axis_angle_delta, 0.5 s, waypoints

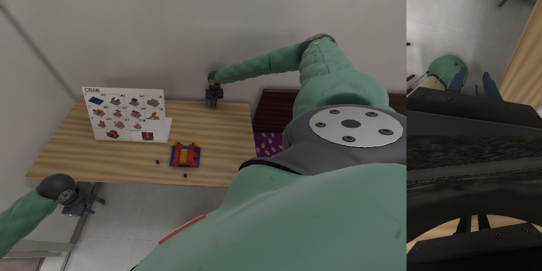R 714 -625 737, 0 0 -100, -56 -83 0, 15. L 521 186 833, 0 0 -100, 74 -68 0, 40. Head -39 54. Camera 118 -49 1551, 45 -37 -82, -63 -78 0

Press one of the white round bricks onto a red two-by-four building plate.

right position: -1.0 2.7 2.0; rotation: 0.01 0.01 1.00 12.0; gripper: 0.0
left position: 0.0 0.0 -0.1
head: 0.1 0.0
